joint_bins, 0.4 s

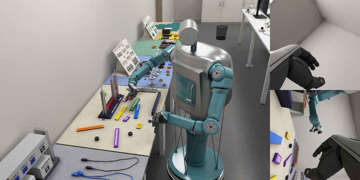R joints -14 60 -1 111 -28 38 22, 438 -270 121, 83 36 -43, -18 90 41, 23, tips 15 20 124, 15 73 125, 6 44 75. L joints 35 21 -57 99 94 98 -101, 542 236 221, 70 70 -17, -13 -12 -98, 32, tips 14 -23 125, 21 -70 125, 4 -70 125. Torso joints 265. Base. Camera 1105 1110 1005, -41 -78 -47, -87 49 -6

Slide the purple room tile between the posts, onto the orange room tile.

195 151 69 111 109 166 173 63 128 128 128 128 128 128 128 128 128 128 128 128 128 128 128 128 85 128 128 128 128 128 128 128 128 128 128 128 128 128
